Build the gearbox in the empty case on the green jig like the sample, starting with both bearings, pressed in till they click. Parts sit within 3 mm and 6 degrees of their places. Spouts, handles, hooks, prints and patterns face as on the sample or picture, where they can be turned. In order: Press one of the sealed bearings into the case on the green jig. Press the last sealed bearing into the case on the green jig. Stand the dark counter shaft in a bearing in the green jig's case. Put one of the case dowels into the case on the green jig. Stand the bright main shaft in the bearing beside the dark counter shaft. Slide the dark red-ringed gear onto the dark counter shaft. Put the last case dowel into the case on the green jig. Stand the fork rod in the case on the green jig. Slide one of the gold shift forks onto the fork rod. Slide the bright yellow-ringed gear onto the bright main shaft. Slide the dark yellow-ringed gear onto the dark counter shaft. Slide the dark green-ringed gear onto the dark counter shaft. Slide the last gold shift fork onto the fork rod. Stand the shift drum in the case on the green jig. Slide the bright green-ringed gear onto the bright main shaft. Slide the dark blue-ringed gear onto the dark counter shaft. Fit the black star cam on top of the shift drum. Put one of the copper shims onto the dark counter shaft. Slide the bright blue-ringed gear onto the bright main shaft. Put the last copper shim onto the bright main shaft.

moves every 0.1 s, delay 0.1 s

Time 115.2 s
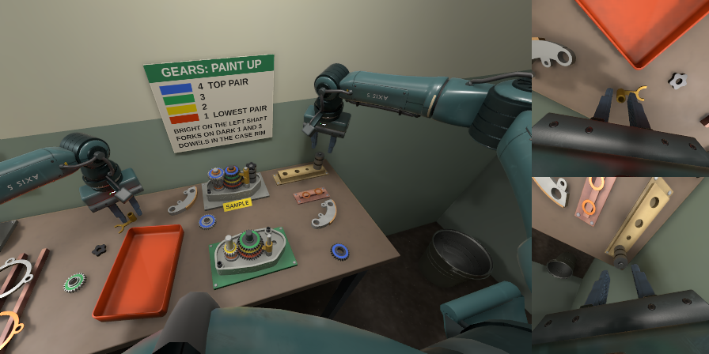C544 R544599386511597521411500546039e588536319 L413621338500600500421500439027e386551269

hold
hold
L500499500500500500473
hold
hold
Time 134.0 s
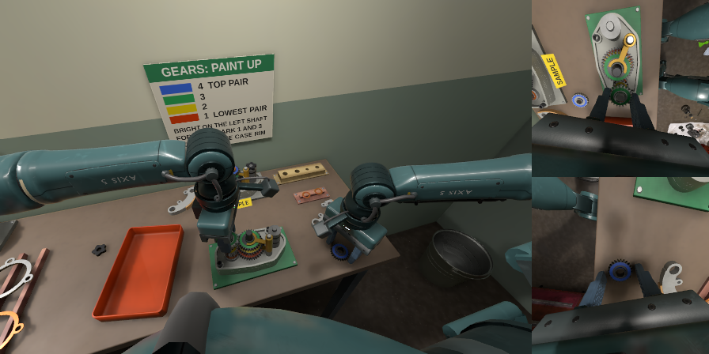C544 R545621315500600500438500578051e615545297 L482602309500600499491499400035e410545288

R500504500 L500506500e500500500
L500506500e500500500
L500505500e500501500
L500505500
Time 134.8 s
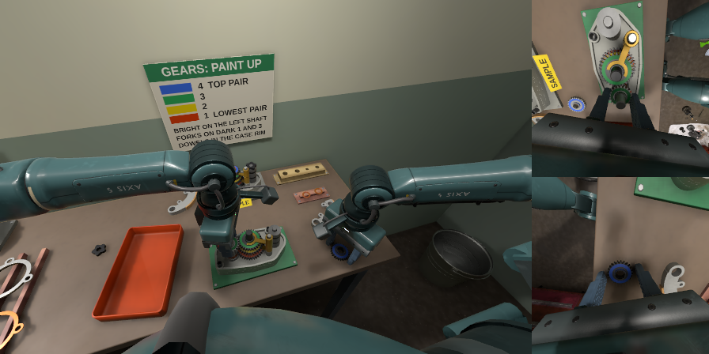C544 R545622315500600500438500578051e615545297 L482607309500600499491499400035e410546288

hold
L500500500
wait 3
R500500500500500500460 L500500500500500500510
R500500500500500500460 L500500500500500500506
R500500500500500500460
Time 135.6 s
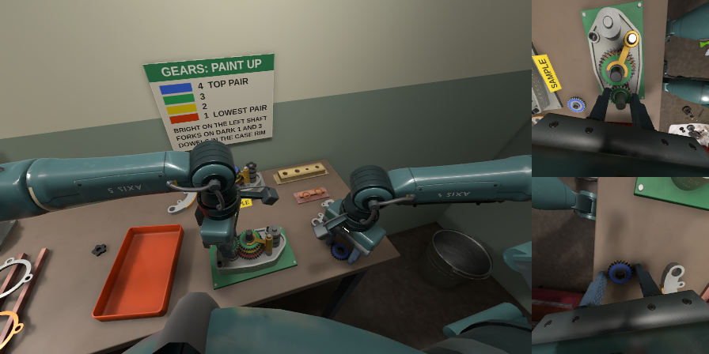C544 R545622315500600500438500578042e615545297 L482607309500600499491499400039e410546288

R500500500500500500461
R500498500 L500498500
R500492500 L500492500
R497482500 L498486500
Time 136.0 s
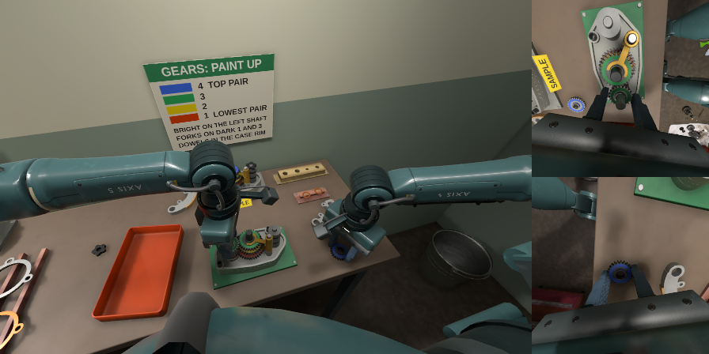C544 R545622315500600500438500578038e615545297 L482606309500600499491499400041e410546288

R490470500 L489486501500499500500
R482462499500501500500 L478490501500498499500
R471462499 L463493502500497499500
R464467499 L452496503500496500500
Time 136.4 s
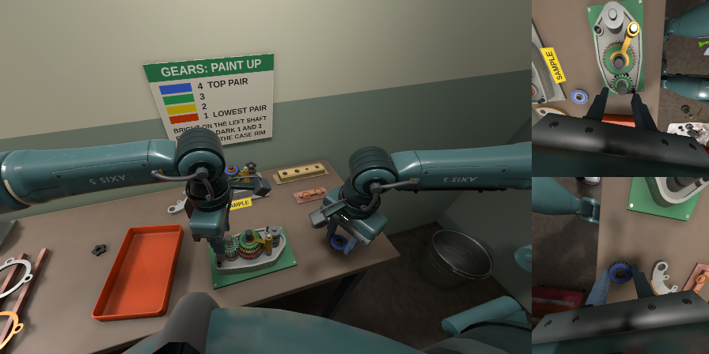C544 R539608315499600500439499579038e611542302 L475601309501600499493499400041e401543283

R458471499e462488535 L447498504500495500500
R455475498500501500500 L446499504500495500500
R454479498 L445499504500495501500
R453482498 L446500503500495501500
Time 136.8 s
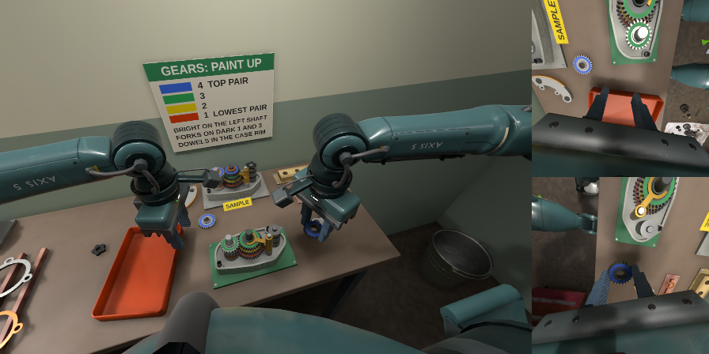C544 R521595314500600500439500579038e593537316 L452600311501600500500500400041e386542270

R452485499500501500500 L446502503500495500500
R453490499 L447503503500496500500
R457498498 L448505503500496500500e482497471
R465506499 L450508503500495501500
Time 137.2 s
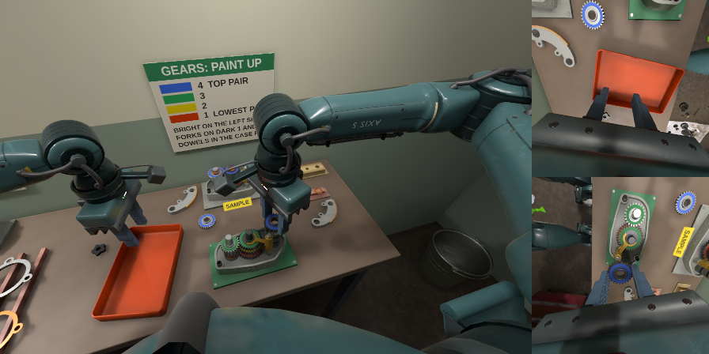C544 R500590314500600500440500580038e572535325 L429601312501600500507500400041e376542256

R479513499 L452512504500495501500
R490514500 L455518503500496500500
R497509500 L463526503500496500500
L472531502500496501500
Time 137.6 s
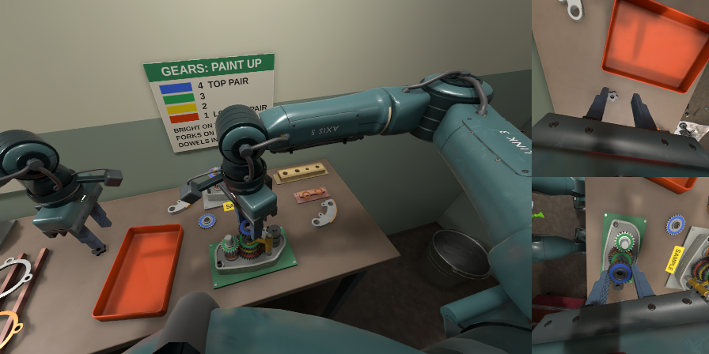C544 R492595313500600500440500580038e566538326 L409607314501600500514500401041e372544248

L483528501500497501500
L493519500
L499510500
hold
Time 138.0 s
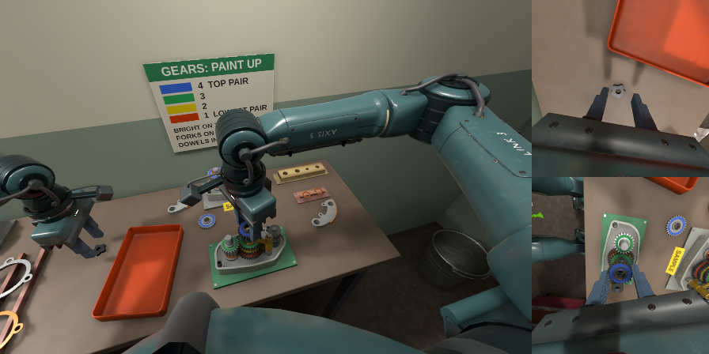C544 R492596313500600500440500580038e566538326 L403618314501600500517499402041e372547248

L501500500500499500500
hold
hold
R500500500500501500500 L500500500
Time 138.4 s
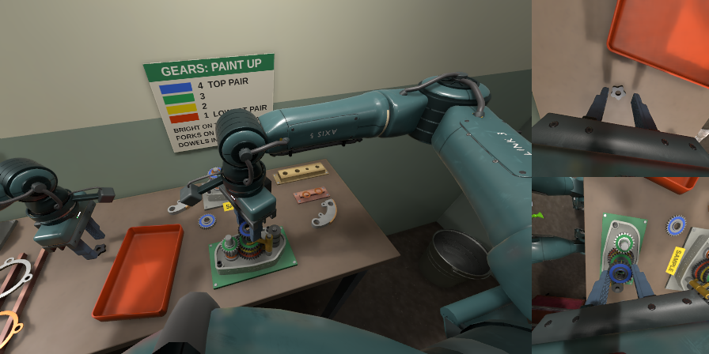C544 R492596313500600500440500580038e566538326 L403618314501600500518499402041e372547248

R500502501 L499502501
R500504501 L498504501
R499504500 L498505501
R499504500 L498505501
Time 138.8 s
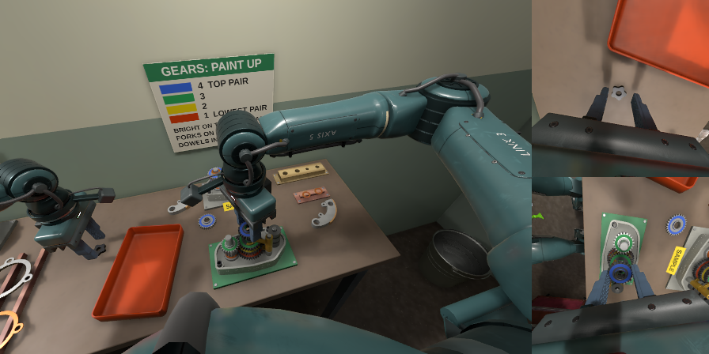C544 R492597314500600500441500580038e566539326 L403619315501600499518499402041e373548248

R500505500500500501500 L498506501
R500505500 L499506501500501500500
R500504500 L500505500
R500504500 L500505500
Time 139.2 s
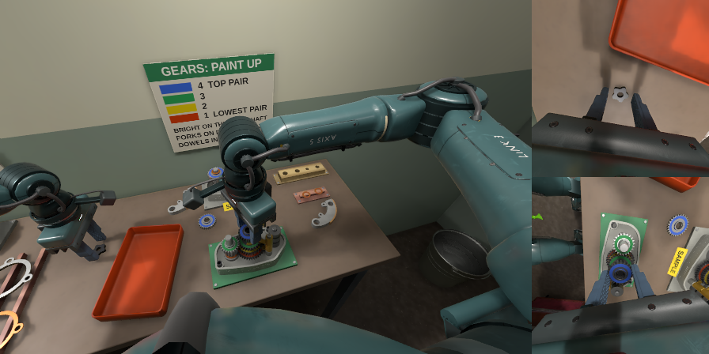C544 R492599314499600500441499581038e566540326 L402622315501600499517499402041e373549248

R500505500
R500505500 L500501500
R500505500
R500505500
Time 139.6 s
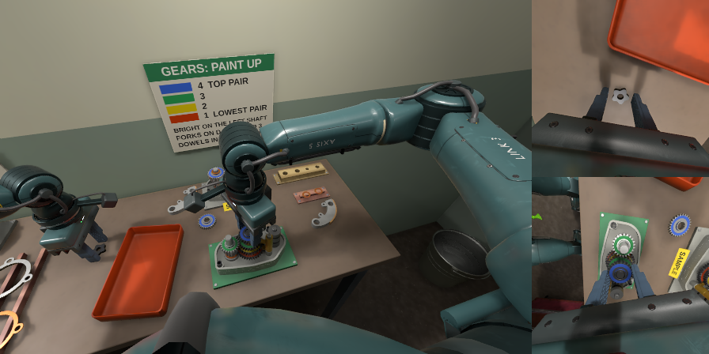C544 R492601314499600500441499580038e566541326 L402623315501600499517499401041e373549248

R500504500
R500504500
hold
hold
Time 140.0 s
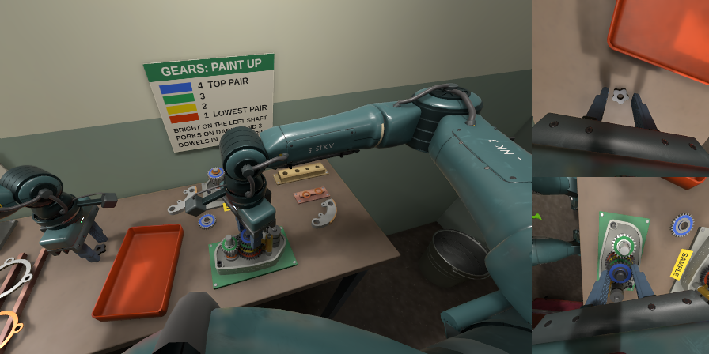C544 R492603314499600500441499580038e566542326 L402623315501600499517499401041e373549248

R500501500500500500510 L500500500500500500460
R500501500500500500506
hold
hold
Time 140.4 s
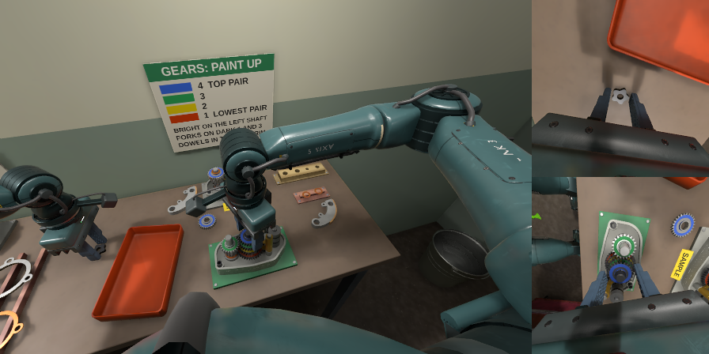C544 R492603314499600500441499580044e566542326 L402623315501600499517499401028e373549248

hold
hold
R500498500 L500498500
R500491500500501500500 L500491500500499500500
R501483501500502500500 L503481500500498500500
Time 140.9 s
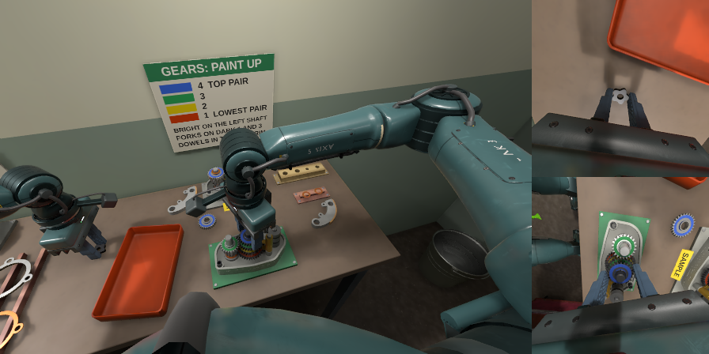C544 R492602314499600500441499581044e566541326 L402622315501600499517499402027e373549248

R507476506500507500500 L510468500500497500500
R515475513500512499500 L519459501500496500500e500483504
R524483523500515500500 L531459501500495500500
R532496531500517500500 L541466500500495500500
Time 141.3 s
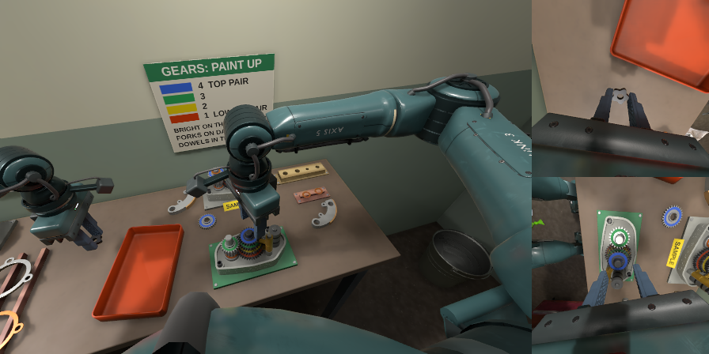C544 R495594316499600500449499586044e570537326 L406610315501600500522500402027e373545249

R534506534500517500500 L547476501499495500500
R534512534500517499500 L550481501500494500500
R533515532500517499500e528504489 L552487501500494500500
R533517531500518500500e523504489 L553490501500495499500
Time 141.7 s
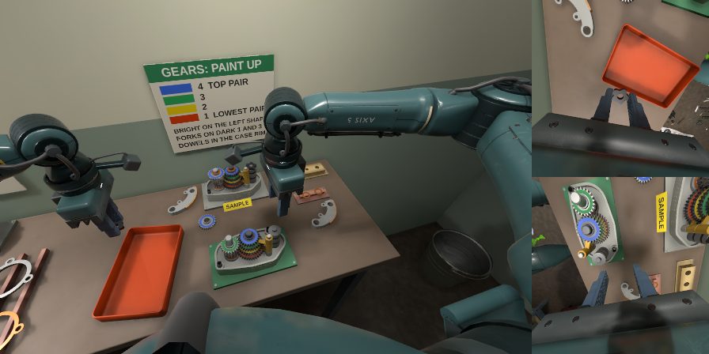C544 R511596332500600500476500597044e587539320 L428598315500600500531500405027e379541261

R533518532500518500500e522504489 L553492501500495499500
R533520531500517500500 L553493501500495500500e527496532
R532520531500517500500 L553494501500495500500e529494531
R532520531500517499500 L554494501500495499500
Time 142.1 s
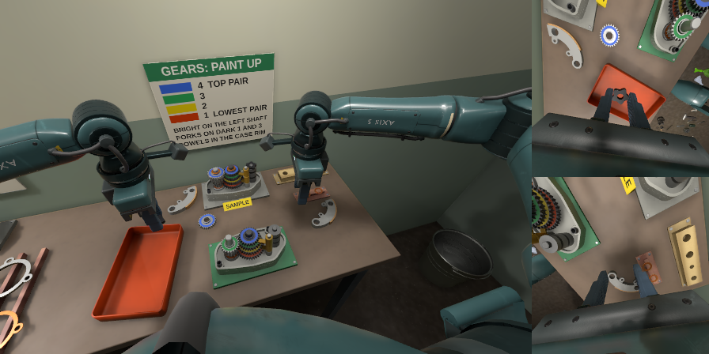C544 R526604346499600500502500600044e595541315 L452594315500600500538500407027e391539275

R531521529500516499500 L553494501500495499500
R528520527501516500500 L553494501500495500500
R520517519501512500500 L552495501500494500500
R512512512500507500500 L551497500500495500500
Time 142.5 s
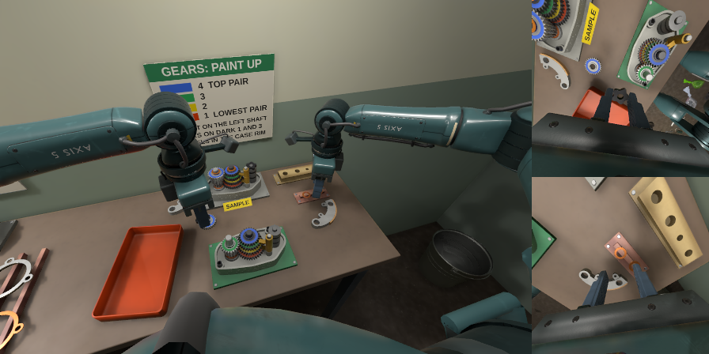C544 R539613358500600500526500596044e598544313 L474592316500600499545500411027e408538287

R505506505500503500500 L551499500500495499500
L550503501500495499500
R499500500 L546509501501495500500
L540515500501496500500
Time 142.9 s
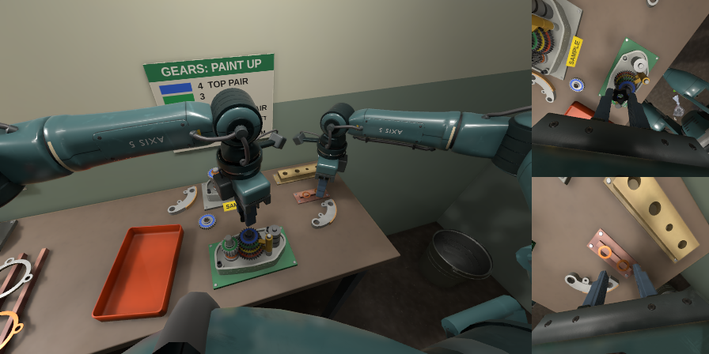C544 R541615360500600500531500595044e598545313 L494591316500600499551499414027e422538293

L525517500500497500500
L512516500500498500500
L504510500
hold
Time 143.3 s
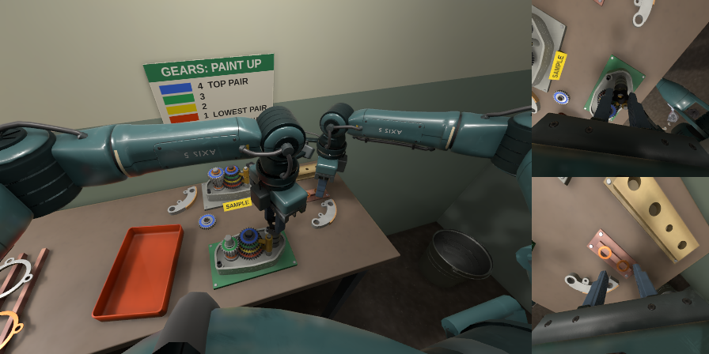C544 R541615360500600500530500595044e597545313 L506599316500600499555500417027e434542295

hold
R500500500500500500491
R500501501 L499500500500498500500
R500502502 L499502500500495499500
R500504502 L499503500500495499500
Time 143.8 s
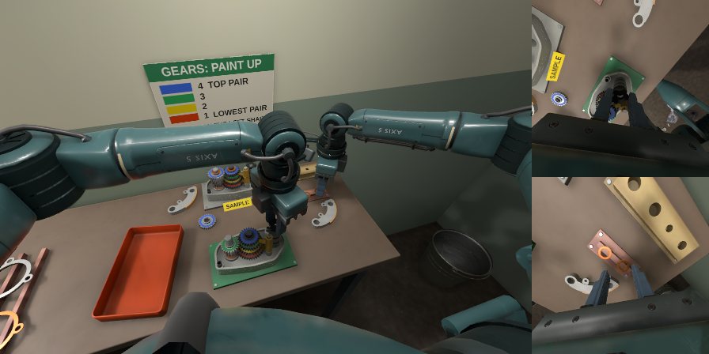C544 R541615360500600500530500595035e597545314 L506599316500600500557500418027e433542295

R500504502 L499503500500495500500
R500504502501500500500 L500503500
R500504502 L500503500
R500505502 L500503499
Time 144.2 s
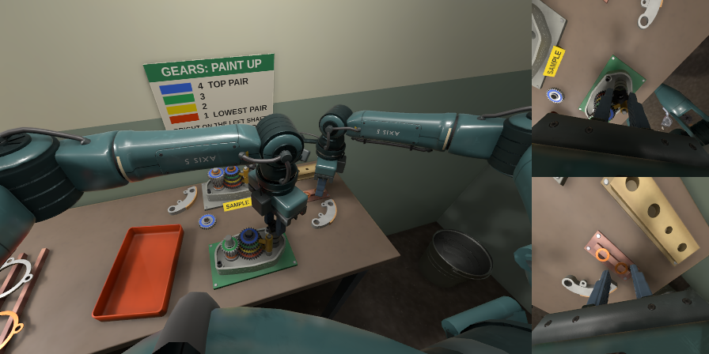C544 R541617361500600501530499595035e597546314 L506601316501600500562499421027e433543295

R500504501 L500503499
R500504500 L500503500
R499504500 L500503500
R499504500 L500503500
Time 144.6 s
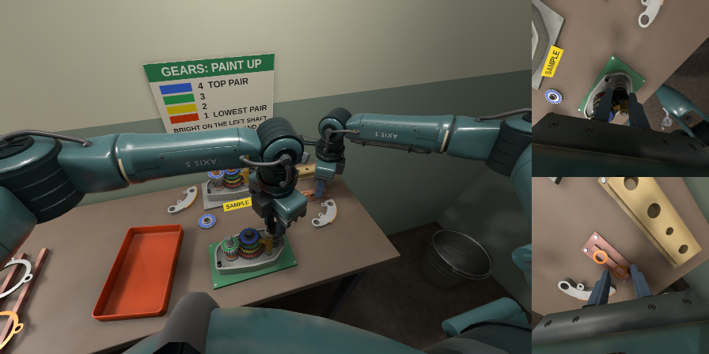C544 R541619361500600501530499595035e596546314 L506602316500600500562499421027e433543295

R500502500 L500503500
hold
hold
R500500500500500500465 L500501500500500500525
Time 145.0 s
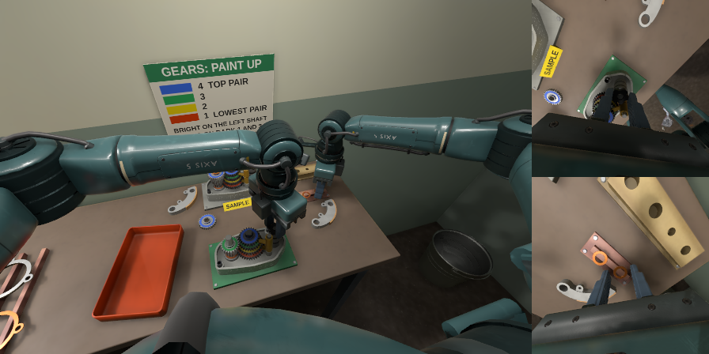C544 R541620361500600501530499595035e596547314 L506603316500600500562500421027e433543295

hold
hold
L500500500
L500500500
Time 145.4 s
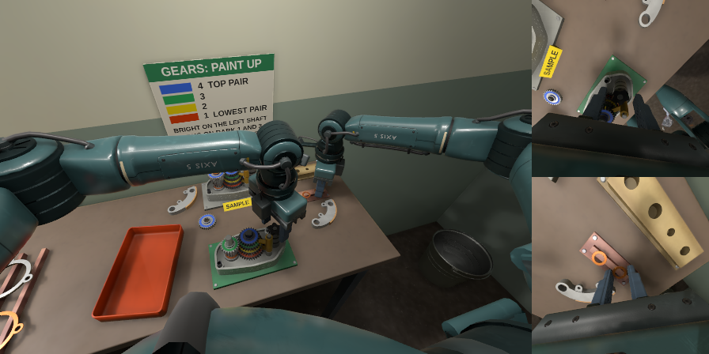C544 R541620361500600501528499596025e596547314 L506603316500600500562500421052e433544295

hold
hold
L499494500
L499485500
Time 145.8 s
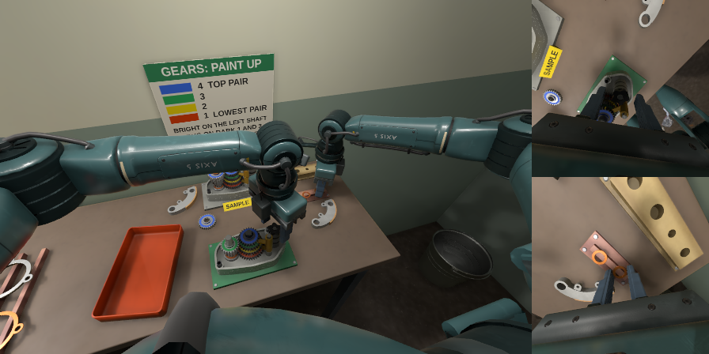C544 R541620361500600501527499596025e596547314 L506603316500600500562499421052e433544295

R499496499 L490479502500498499500
R498491498 L475477505500497500500
R492483492 L461481508500496500500
R483475483 L452489508500496500500
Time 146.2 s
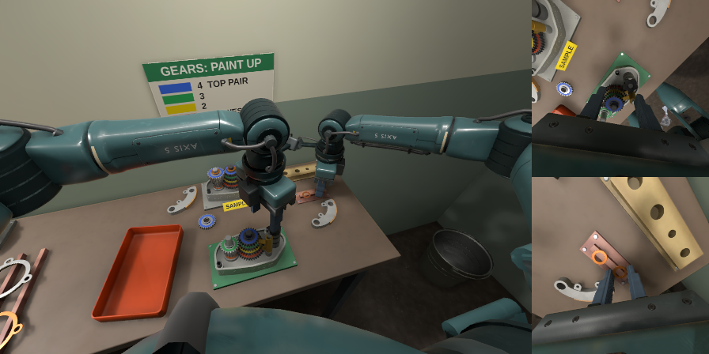C544 R541620360500600501526499596024e596546313 L496594317501600500565499424052e424539293

R470465471 L446495509500496500500
R498495496501500500500 L500497494501500500500
R499494495
L516498491
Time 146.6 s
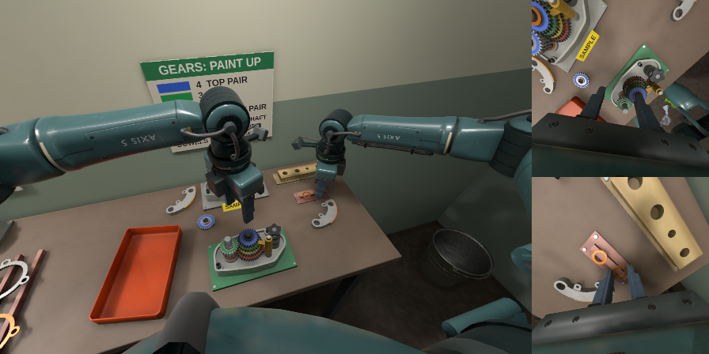C544 R540620360499600503524498597024e596546312 L491593318501600500566499425052e419538291

R498494495
hold
hold
R497495495
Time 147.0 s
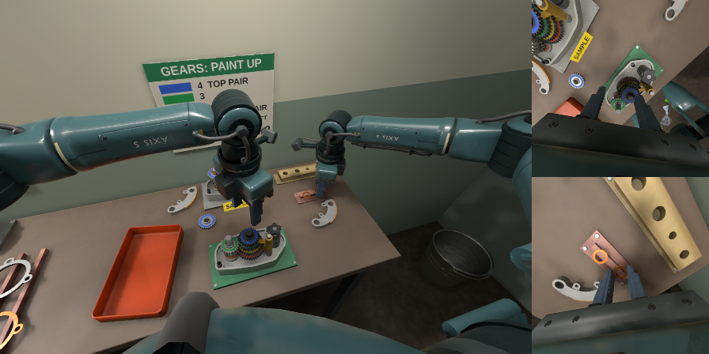C544 R541620361500600503523497597023e597546313 L491593319501600500566499425052e420538292

R498496496
R498496497
R499497498
hold
R499498499
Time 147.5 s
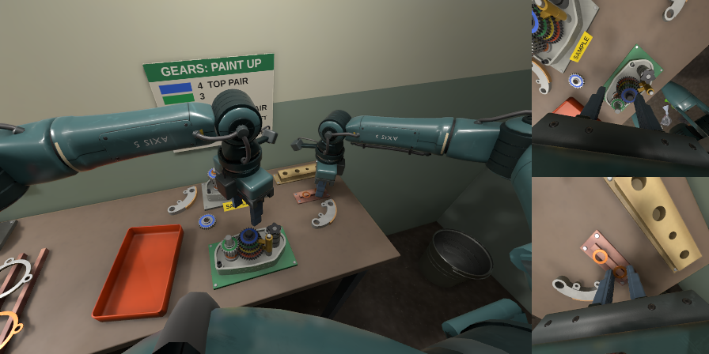C544 R541620361500600502523498597023e597547314 L491593319501600500566500425052e420538292

R499499500
R499499500500504500510
hold
hold
hold
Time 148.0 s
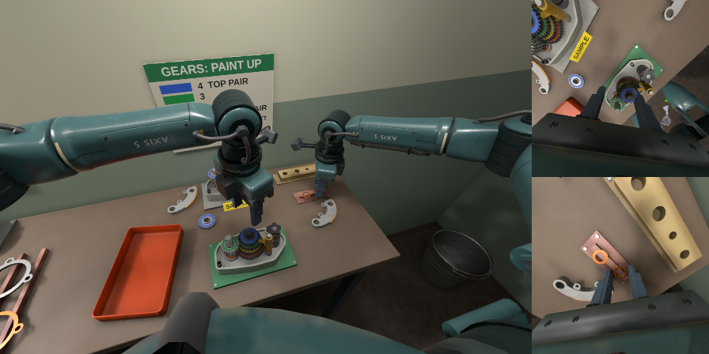C544 R541620362500600502525498597033e596547314 L491593319501600500566500425052e420538293

hold
R500500501500497500500
R500500500499491500500
R500500500499486500500
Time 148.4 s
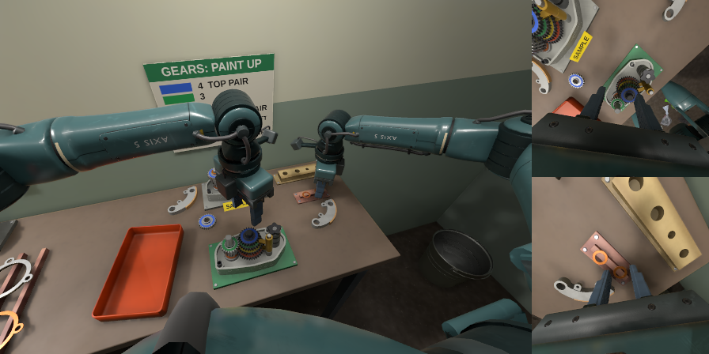C544 R541620362500600502522498597033e596547314 L491593319501600500566500425052e420538293

R500500500499483500500
R500500500499484500500
R500500500499485500500
R500500500499490500500
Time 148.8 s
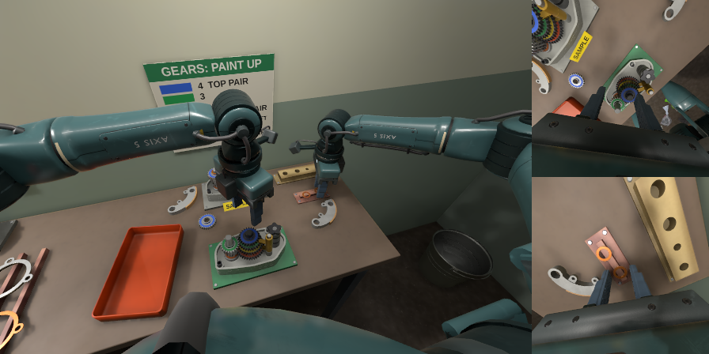C544 R541620362500600501499499600033e596547314 L491593319501600500566500425052e420538293

hold
hold
R500500500500500500467 L500500500500500500504
hold
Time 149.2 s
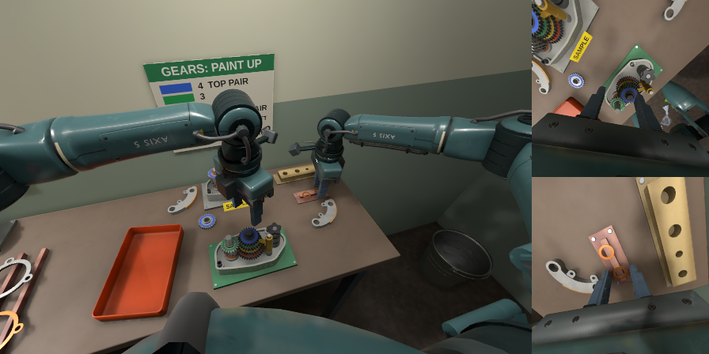C544 R541620362500600500492500600033e596547314 L491593319501600500566500425052e420538293

hold
hold
hold
R499496500500502500500 L495501503
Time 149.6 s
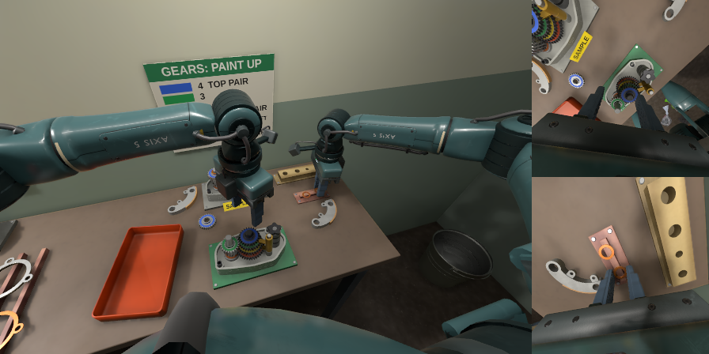C544 R541620362500600500492500600022e596547314 L491593319501600500566500425056e420538293

R499490500500503500500 L487503507500499500500
R492484493500503500500 L474507514500497500500
R483481484 L463511521500496500500
R474478476 L456513525500496500500
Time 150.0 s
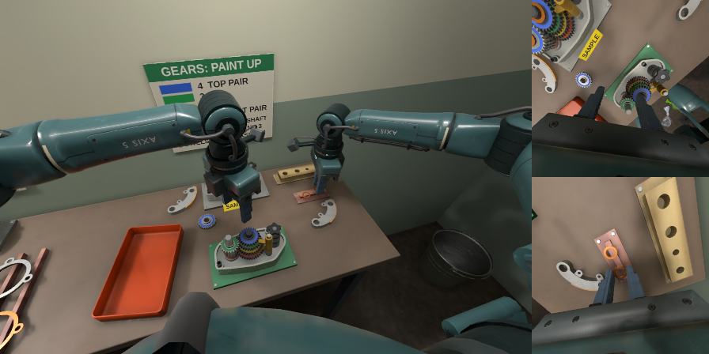C544 R537614359500600500496500600022e596545315 L481595325501600500569500427056e414540290

R468477471500499500500 L454515525500496500500
R466478469 L456517524500496500500
R466479467499499500500e485491509 L457519524500495500500
R466480467e483488510 L461523522500495500500
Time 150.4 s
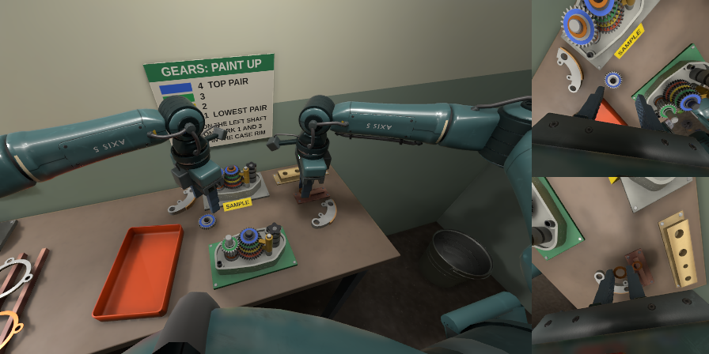C544 R522604345500600500495500600022e591542317 L462603336501600500573499432056e405543286

R466480468500499500500e479490511 L466527519500496500500
R466481468 L476526513500497501500
R465482468 L486522507500498501500
R466485468 L496513503
